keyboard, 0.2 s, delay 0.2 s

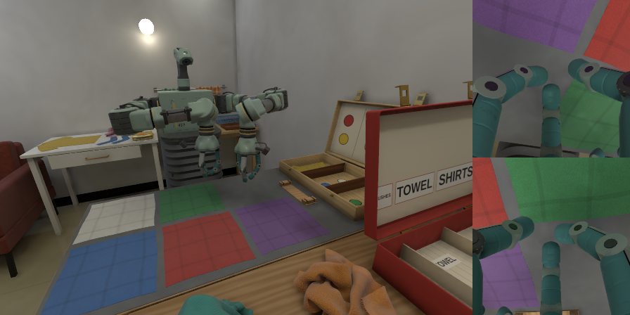R -124 344 794, -3 100 -7, 33 8 94, 18, tips 0 -26 147, 10 6 147, -11 6 147. L 30 344 741, -3 100 -7, -33 -8 -94, 17, tips 0 26 147, 10 -6 147, -10 -6 147. Base. Camera 484, -1 34 94, 100 3 0

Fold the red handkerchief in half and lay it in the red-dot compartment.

R> a3 s1 x1 L> a2 s1 x1 B 8 -24 0.0
